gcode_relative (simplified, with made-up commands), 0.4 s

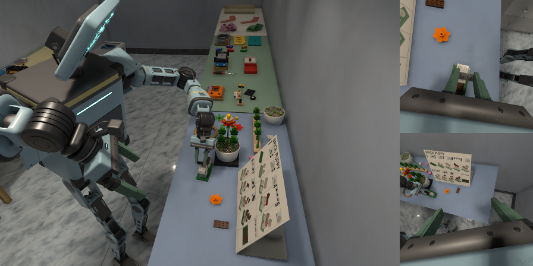R 529 -245 1320, 40 41 -82, 71 -70 0, 110. L 430 226 887, 9 -44 -89, -98 -20 1, 31. Base. Camera 855 -510 1753, -39 67 -63, 88 47 -3

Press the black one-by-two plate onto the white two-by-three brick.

T2 G91 G1 X8.3 Y-2.4 Z-4.4 A0.0 B0.0 C0.0 S0.0
